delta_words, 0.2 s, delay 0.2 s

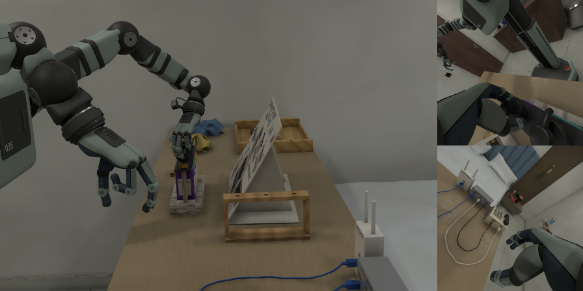R -150 296 814, -1 100 1, 95 1 -30, 55, tips 12 6 104, 20 73 105, 5 73 106, -8 34 56. L -120 442 1590, 0 100 -1, 41 0 91, 29, tips 13 -18 104, 20 -59 106, 5 -60 106, -8 -36 47. Base. Camera 603, -1 26 97, 100 5 0

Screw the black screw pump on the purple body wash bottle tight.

R right 0 open 1t500501501i500500500m500500500r500500500 L down 1 away 1 cw 44 close 15t501480494i499512497m500510496r500500500
